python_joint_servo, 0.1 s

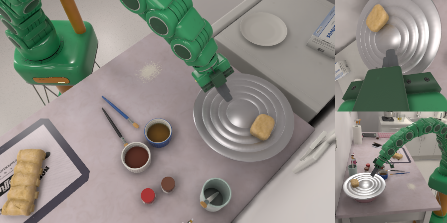R joints -57 12 -7 18 15 12 32, 398 736 1062, 24 51 -82, 49 -80 -35, 0. Camera 795 604 1716, -46 -5 -89, -4 100 -3
arm.servo_j([-0.992, 0.208, -0.115, 0.315, 0.255, 0.217, 0.566])
arm.gripper.move(0.000)

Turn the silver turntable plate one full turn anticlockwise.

arm.servo_j([-0.994, 0.215, -0.118, 0.316, 0.258, 0.208, 0.568])
